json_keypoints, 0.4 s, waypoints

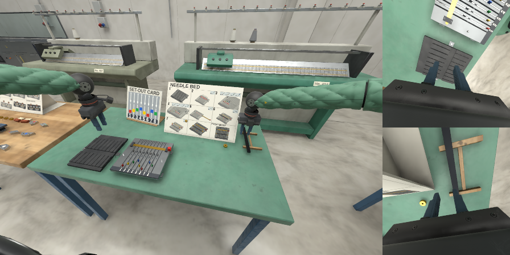R 814 -170 87, -1 0 -100, 4 -100 0, 32. L 585 572 193, 0 0 -100, -98 -18 0, 36. Base. Head 12 37. Camera 147 21 589, 78 16 -60, 20 -98 0
{"right": {"points": [814.6, -169.8, 206.9, 812.9, -144.1, 86.9, 814.7, -195.5, 86.9]}, "left": {"points": [585.5, 572.2, 312.6, 557.8, 567.6, 192.6, 612.8, 577.4, 192.5]}, "base": [0.0, 0.0, 0.000], "head": [0.202, 0.639]}

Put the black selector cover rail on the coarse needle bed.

{"right": {"points": [833.2, -195.9, 171.7, 831.9, -170.9, 51.6, 833.4, -222.4, 51.8]}, "left": {"points": [585.8, 572.2, 312.6, 558.1, 567.5, 192.7, 613.0, 577.3, 192.6]}, "base": [0.0, -0.1, 0.000]}
